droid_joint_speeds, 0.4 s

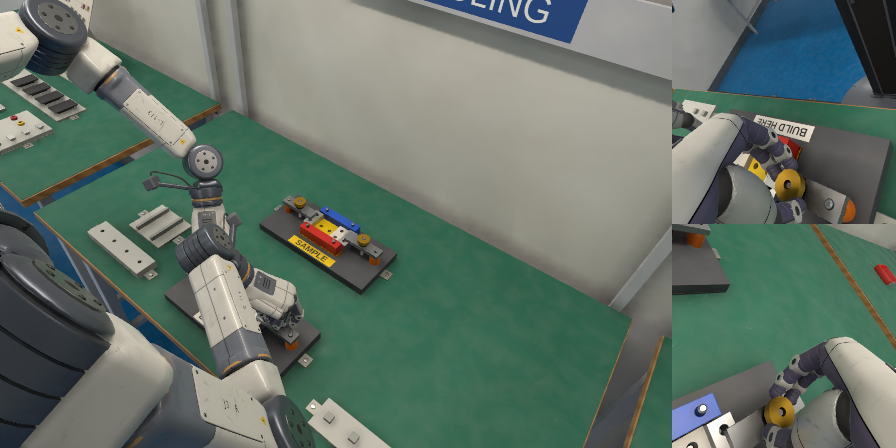R joints 21 17 -62 103 -9 -114 110, 417 -104 81, 0 0 -100, 56 -83 0, 22, tips 14 27 124, 24 63 126, 6 65 126, -10 43 56, -22 41 51. L joints 82 25 -131 85 -41 43 73, 417 91 79, 0 0 -100, 66 76 0, 22, tips 15 -28 124, 24 -66 125, 5 -65 124, -10 -42 56, -22 -41 51. Torso joints 857. Base. Camera 74 -478 832, 58 42 -70, 62 -78 4

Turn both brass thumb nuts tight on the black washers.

[-0.14, -0.10, 0.19, -0.03, -0.20, 0.00, -0.13, 0.93, 0.003, 0.003, -0.002, 0.000, 0.000, 0.000, 0.000, -0.004, -0.002, 0.000, 0.000, 0.000, 0.000, 0.000, 0.000, -0.01, -0.01, 0.02, -0.02, -0.04, 0.05, -0.03, 0.92, 0.000, 0.000, 0.000, 0.000, 0.000, 0.000, 0.000, 0.000, 0.000, 0.000, 0.000, 0.000, 0.000, 0.000, 0.000, 0.001, 0.000, 0.000, 0.000]
